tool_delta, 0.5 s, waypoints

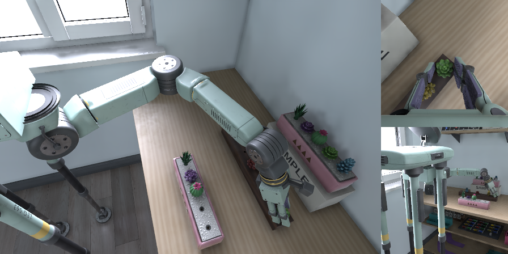R 291 594 208, 41 87 -27, -54 -1 -84, 43. Base. Camera 1423, 3 75 66, 100 -4 0

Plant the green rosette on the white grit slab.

R523501456500500500495 B500500500
